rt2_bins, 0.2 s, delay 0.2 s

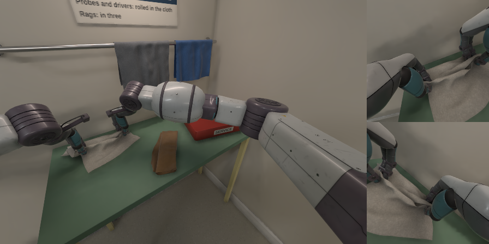R 867 100 31, 3 6 -100, 85 52 6, 3, tips 22 48 151, 30 71 153, 6 73 154. L 780 254 33, 10 -11 -99, -90 -44 -4, 0, tips 22 -49 151, 29 -68 153, 6 -71 154. Base. Head -17 33. Camera 267 -26 437, 80 -25 -54, -29 -96 0

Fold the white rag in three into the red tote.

0 126 127 137 128 128 128 255 128 128 128 128 128 128 128 128 128 126 127 136 128 128 128 255 128 128 128 128 128 128 128 128 128 128 128 128 128 128
